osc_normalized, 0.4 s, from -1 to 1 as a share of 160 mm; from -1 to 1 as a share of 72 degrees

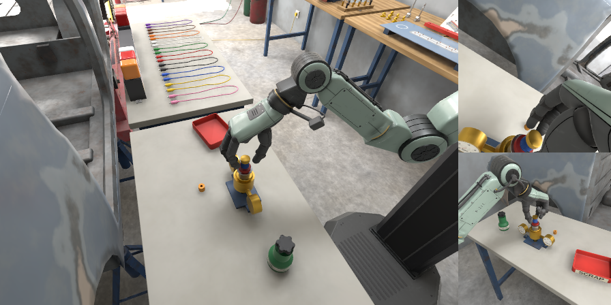R 660 -264 153, 4 -1 -100, 97 -23 4, 36, tips 19 28 149, 31 83 150, 8 84 150, -13 48 80. Camera 879 115 642, -28 -63 -73, -91 41 0

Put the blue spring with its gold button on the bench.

[0.001, 0.005, -0.041, 0.000, 0.000, 0.000, 0.39, 0.000, 0.012, -0.003, 0.000, 0.000, 0.000, 0.000, 0.000, 0.000, 0.000, 0.000, 0.000]
